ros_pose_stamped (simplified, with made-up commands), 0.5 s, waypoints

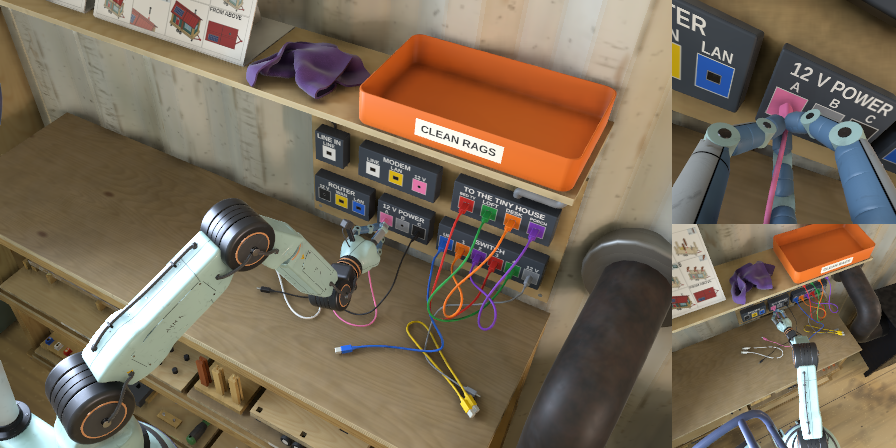R 708 -175 139, 99 5 -10, 4 -99 -12, 1, tips 0 -7 145, 9 4 146, -8 3 147. Base. Camera -348 -690 1298, 61 37 -70, 52 -86 0
pose: {position: {x: 0.7080, y: -0.1750, z: 0.1393}, orientation: {x: -0.740, y: 0.026, z: -0.669, w: 0.059}}
gripper: {position: 0.0007}
thumb: {thumb_x: 0.0000, thumb_y: -0.0065, thumb_z: 0.1452}
index: {index_x: 0.0089, index_y: 0.0042, index_z: 0.1456}
middle: {middle_x: -0.0081, middle_y: 0.0030, middle_z: 0.1468}
base: {forward: 0.0000, left: 0.0000, turn_left: 0.000}

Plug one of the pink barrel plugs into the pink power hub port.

pose: {position: {x: 0.7069, y: -0.1743, z: 0.1384}, orientation: {x: -0.740, y: 0.027, z: -0.669, w: 0.058}}
gripper: {position: 0.0000}
thumb: {thumb_x: 0.0000, thumb_y: -0.0104, thumb_z: 0.1432}
index: {index_x: 0.0059, index_y: 0.0033, index_z: 0.1417}
middle: {middle_x: -0.0051, middle_y: 0.0030, middle_z: 0.1418}
base: {forward: 0.0007, left: 0.0000, turn_left: 0.001}
